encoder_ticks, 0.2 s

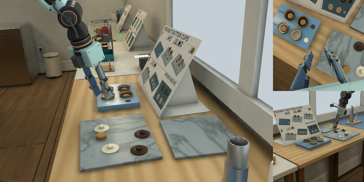R joints -11 10 -18 130 25 27 -48, 456 -3 108, 29 11 -95, 36 -93 0, 45. Torso joints 321. Camera 149 -833 436, 44 82 -36, 87 -49 -5
1918,2158,1840,3523,2334,2358,1500,45,321

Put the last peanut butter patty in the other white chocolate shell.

2004,2148,1833,3548,2374,2375,1356,45,321
